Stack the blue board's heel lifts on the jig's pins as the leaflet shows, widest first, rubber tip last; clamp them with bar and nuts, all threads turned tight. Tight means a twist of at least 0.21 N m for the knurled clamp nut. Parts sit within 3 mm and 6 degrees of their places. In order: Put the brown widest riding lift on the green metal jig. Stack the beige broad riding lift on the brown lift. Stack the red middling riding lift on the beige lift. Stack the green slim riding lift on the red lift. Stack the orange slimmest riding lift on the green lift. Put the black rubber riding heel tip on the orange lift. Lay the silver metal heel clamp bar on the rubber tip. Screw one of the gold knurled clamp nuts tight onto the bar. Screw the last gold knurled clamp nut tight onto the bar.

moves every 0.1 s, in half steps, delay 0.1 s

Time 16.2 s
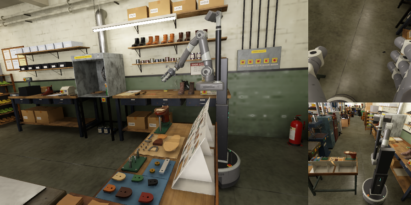C512 R526544794424564509512500599135t500420676i530578678m500578678r470578678e631429743

B555499493
B560499495
B563499496
B566499496
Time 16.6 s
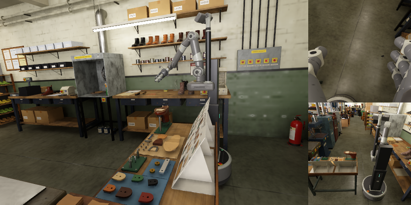C512 R504544805424564509512500599135t500420676i530578678m500578678r470578678e609429753

B569499497
B570499498
B571499498
B571499498
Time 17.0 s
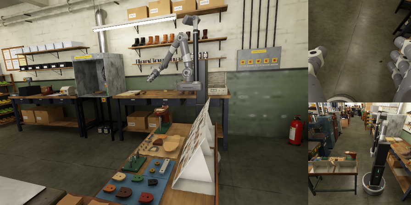C512 R478544818424564510513500599135t500420676i530578678m500578678r470578678e582429766

B571499499
B569499500
B567499501
B564499501
